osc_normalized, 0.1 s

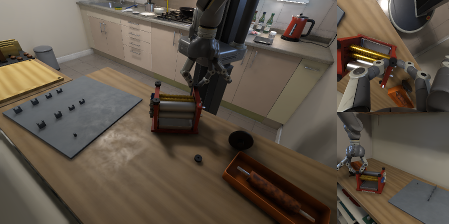R 321 279 163, 0 0 -100, -95 30 0, 19, tips 0 -22 175, 30 126 155, 0 20 177, -30 126 155. Base. Camera 745 682 480, -45 -62 -65, -84 54 7

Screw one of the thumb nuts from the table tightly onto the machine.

[0.000, 0.000, 0.000, 0.000, 0.000, -0.311, 0.95, 0.000, 0.000, 0.000, 0.000, 0.000, 0.000, 0.000, 0.000, 0.000, 0.000, 0.000, 0.000, 0.000, 0.000, 0.000]
